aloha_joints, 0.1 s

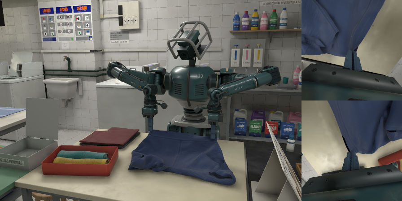R joints 114 40 -118 115 100 -71 -19, 412 -153 944, 5 1 -100, 100 -1 5, 2. L joints 111 44 -116 113 98 -73 -24, 424 175 938, 4 0 -100, -100 -1 -4, 3. Torso joints 371. Base. Camera 1692 272 1397, -93 -31 -22, -31 95 -2
[1.939, 0.762, -2.020, 1.981, 1.703, -1.276, -0.414, 0.03, 1.993, 0.698, -2.054, 2.015, 1.739, -1.237, -0.338, 0.02, 0.371, 0.000, 0.000, 0.000]

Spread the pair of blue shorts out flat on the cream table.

[1.985, 0.758, -2.023, 1.973, 1.730, -1.288, -0.418, 0.00, 2.021, 0.695, -2.035, 1.997, 1.763, -1.266, -0.354, 0.01, 0.372, 0.000, 0.000, 0.000]
